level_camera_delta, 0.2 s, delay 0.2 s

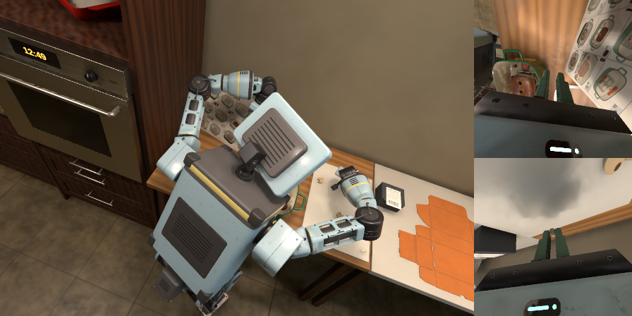R 758 1142 866, 43 75 49, -77 3 64, 11. L 211 968 1012, -25 95 -19, 52 30 80, 15. Base. Camera 2081, 12 77 63, 99 -15 0

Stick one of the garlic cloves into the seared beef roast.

R398455471460496517498 L500500500 B500500500
